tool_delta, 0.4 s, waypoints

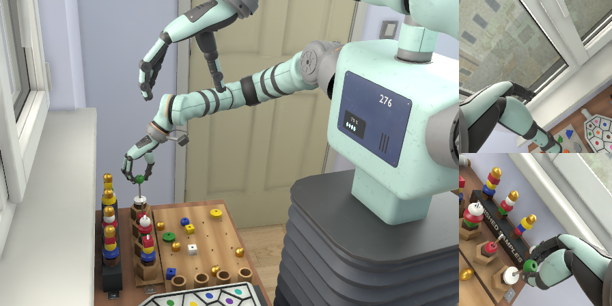R -194 571 957, 0 100 0, -90 0 -43, 19, tips 13 23 104, 20 55 105, 5 54 105. L -45 175 528, 0 100 0, 93 0 37, 81, tips 13 10 103, 18 -89 104, 3 -90 105. Base. Camera 705, 3 45 89, 100 -8 0

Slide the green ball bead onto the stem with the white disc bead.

R500500521500500500485t500507498i500497499m500496499 L500500500 B500500500
